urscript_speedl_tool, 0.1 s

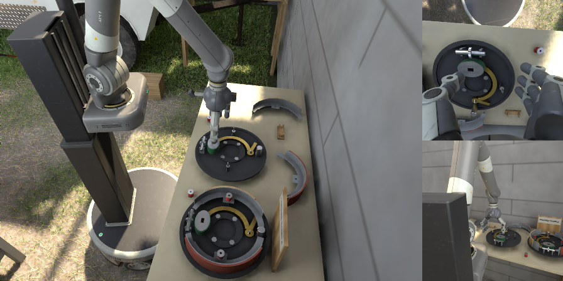R 24 702 753, 0 100 0, 16 -1 99, 116, tips 0 -74 176, 30 66 178, 0 66 178, -30 66 178. Base. Camera 827, 0 73 69, 100 0 0

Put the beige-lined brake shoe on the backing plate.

speedl(in_tool([-0.132, 0.154, 0.012, 0.00, 0.00, 0.00]), a=5)
rq_move(87)
set_thumb([0.000, 0.019, 0.000])
set_index([0.000, -0.034, 0.000])
set_middle([0.000, -0.034, 0.000])
set_ring([0.000, -0.038, 0.000])
set_base([0.000, 0.000, 0.00])
